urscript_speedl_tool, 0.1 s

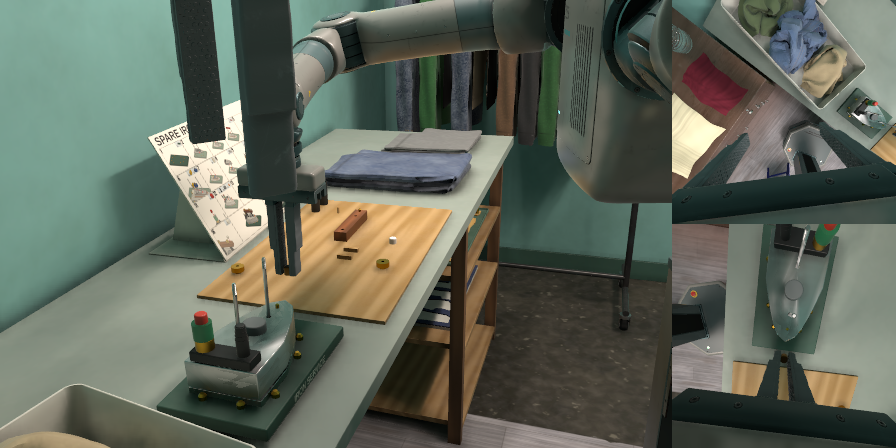R -96 438 978, 0 100 1, -93 0 36, 13. L -66 96 398, 0 100 0, -41 0 91, 128. Base. Camera 565, -2 35 94, 100 4 0

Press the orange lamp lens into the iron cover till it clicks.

speedl(in_tool([0.061, -0.003, 0.021, 0.00, 0.00, 0.00]), a=5) # right
rq_move(255) # right
speedl(in_tool([0.000, 0.000, 0.000, 0.00, 0.00, 0.00]), a=5) # left
rq_move(0) # left
set_base([0.000, 0.000, 0.00])
